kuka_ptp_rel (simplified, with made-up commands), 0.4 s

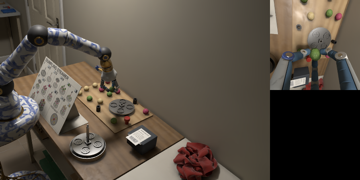R joints 38 31 19 87 -1 49 -3, 588 -205 1052, 28 5 -96, 91 -34 25, 30, tips 0 -23 146, 20 12 146, -20 11 147. Torso joints 577. Base. Camera -181 -1222 1861, 58 62 -53, 77 -64 9

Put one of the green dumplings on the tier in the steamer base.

PTP_REL {A1 11.71, A2 -7.99, A3 0.98, A4 9.51, A5 5.24, A6 0.06, A7 -12.31}
GRIP(15.5)
